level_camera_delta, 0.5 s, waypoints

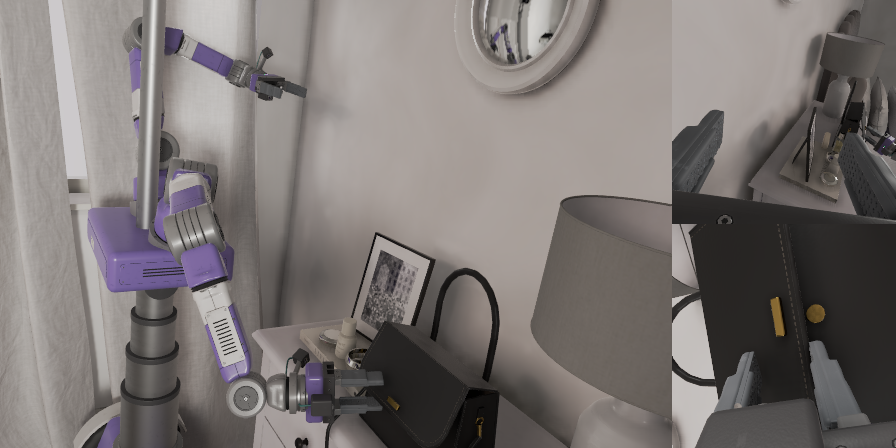R 143 565 906, 99 -12 6, 11 99 6, 42. L -115 140 1738, 78 11 -62, -63 4 -78, 94. Camera 1551, 4 28 96, 99 -13 0

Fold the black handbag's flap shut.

R499508501500500499503 L500500500
